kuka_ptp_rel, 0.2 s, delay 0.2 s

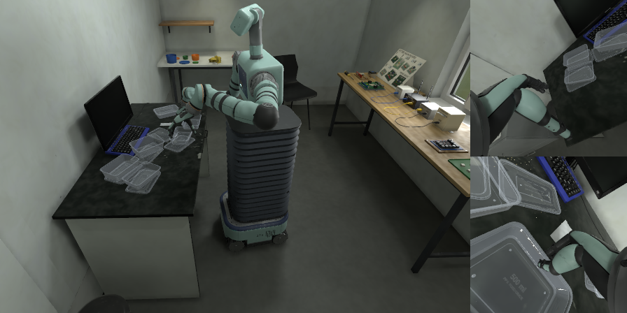R joints 6 26 4 102 51 -95 35, 418 -366 25, -22 -1 -98, 97 -6 -22, 0, tips 15 32 104, 19 42 105, 4 41 105. L joints 38 91 -26 134 89 -84 83, 420 301 303, 0 0 -100, -100 0 0, 81, tips 13 10 103, 18 -89 104, 3 -90 105. Torso joints 280. Base. Camera 400 1318 881, -16 -80 -57, -98 20 0

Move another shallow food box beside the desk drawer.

R: GRIP(3.0)
R: SET_thumb({thumb_x 0.0, thumb_y -2.4, thumb_z 0.3})
R: SET_index({index_x 0.2, index_y 1.6, index_z 0.1})
R: SET_middle({middle_x 0.8, middle_y 1.8, middle_z 0.2})
